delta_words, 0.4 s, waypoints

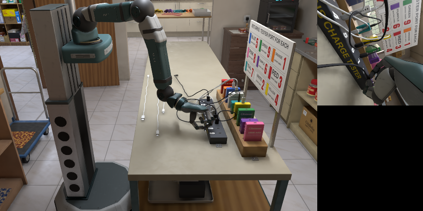R 192 598 948, 30 78 -54, 90 -43 -11, 0, tips 18 35 106, 19 56 108, 7 43 67. Base. Camera 639, -1 45 89, 100 1 0

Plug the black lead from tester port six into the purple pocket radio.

R right 9 down 3 tipaway 0t500501500i500498499m500500500 B500500500
